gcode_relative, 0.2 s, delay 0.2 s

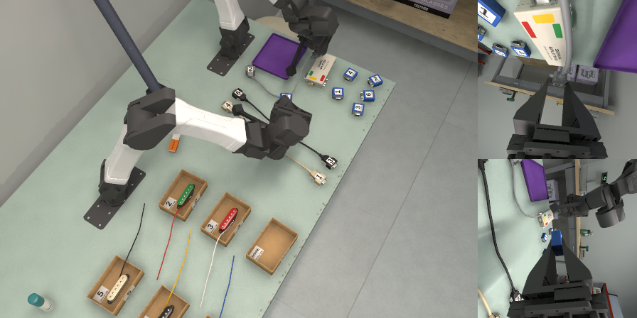R 346 121 949, -12 95 -29, -8 28 96, 15. L 327 391 879, 28 63 -72, -95 30 -10, 30. Camera 644 -543 1961, -27 39 -88, 85 53 -2

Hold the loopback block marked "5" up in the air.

T1 G91 G1 X-6.6 Y7.5 Z-2.4 A-0.2 B0.0 C2.0 S5.2
T2 G91 G1 X-29.6 Y4.0 Z-9.5 A0.1 B0.2 C10.5 S19.9
